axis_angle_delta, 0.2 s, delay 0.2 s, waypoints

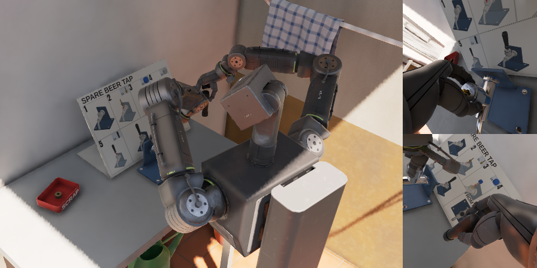R 534 -236 220, 0 0 -100, 79 61 0, 20, tips 14 23 104, 21 56 106, 4 55 105, -9 36 47, -19 35 43. L 505 -30 132, 0 0 -100, -50 -87 0, 32, tips 12 -17 104, 20 -60 105, 5 -62 105, -9 -36 47, -18 -35 43. Base. Camera -521 727 1130, 59 -54 -60, -63 -77 6

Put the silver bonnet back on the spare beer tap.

right position: 0.0 0.1 0.0; rotation: -0.40 0.12 -0.91 0.3; gripper: 0.6; thumb: 0.1 1.2 -0.3; index: -0.2 -0.6 -0.2; middle: 0.0 -0.5 -0.2; ring: 0.0 0.0 0.0; little: 0.0 0.0 0.0
left position: 0.0 -0.1 -0.4; gripper: 1.7; thumb: 0.2 -1.1 -0.2; index: 0.0 0.5 -0.1; middle: 0.0 0.7 -0.2; ring: 0.0 0.1 0.0; little: 0.0 0.0 0.0
base: 0.0 0.0 0.0
